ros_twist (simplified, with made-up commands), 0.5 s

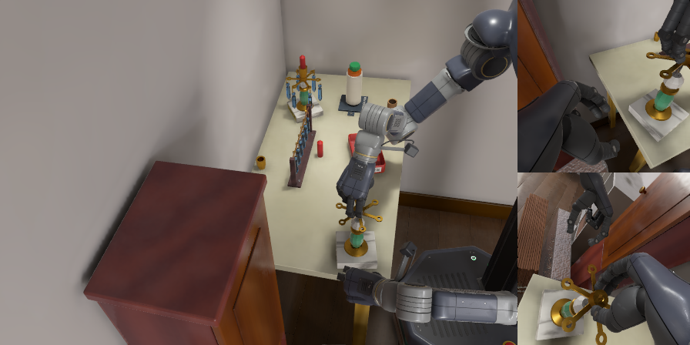R 456 75 205, 1 0 -100, 55 83 0, 20, tips 15 28 124, 24 63 125, 6 64 125, -10 43 56, -22 42 51. L 473 242 142, -20 -50 -84, -92 38 -1, 43, tips 15 -18 124, 24 -76 125, 6 -76 125, -10 -40 66, -22 -39 60. Base. Camera 645 855 1215, 5 -68 -73, -99 5 -11

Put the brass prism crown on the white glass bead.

right_twist: {linear: {x: 0.001, y: -0.001, z: -0.041}, angular: {x: -0.01, y: -0.02, z: -0.06}}
right_gripper: {position: 0.005}
right_thumb: {thumb_x: 0.000, thumb_y: 0.000, thumb_z: 0.000}
right_index: {index_x: 0.000, index_y: 0.000, index_z: 0.000}
right_middle: {middle_x: 0.000, middle_y: 0.000, middle_z: 0.000}
right_ring: {ring_x: 0.000, ring_y: 0.000, ring_z: 0.000}
right_little: {little_x: 0.000, little_y: 0.000, little_z: 0.000}
left_twist: {linear: {x: 0.000, y: 0.000, z: 0.000}, angular: {x: 0.00, y: 0.00, z: 0.00}}
left_gripper: {position: 0.043}
left_thumb: {thumb_x: 0.000, thumb_y: 0.000, thumb_z: 0.000}
left_index: {index_x: 0.000, index_y: 0.000, index_z: 0.000}
left_middle: {middle_x: 0.000, middle_y: 0.000, middle_z: 0.000}
left_ring: {ring_x: 0.000, ring_y: 0.000, ring_z: 0.000}
left_little: {little_x: 0.000, little_y: 0.000, little_z: 0.000}
cmd_vel: {linear: {x: 0.000, y: 0.000}, angular: {z: 0.000}}
